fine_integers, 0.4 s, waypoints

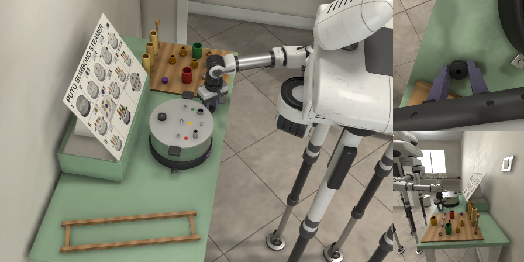R 520 -274 17, 1 0 -100, 75 66 1, 31. Base. Camera 422 1044 1481, 7 -63 -77, -98 -17 5
51998,-27407,1747,12855,28624,103,3067,0,0,0

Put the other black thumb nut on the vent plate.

52031,-26096,7687,11381,29229,93,2069,-1,-13,0
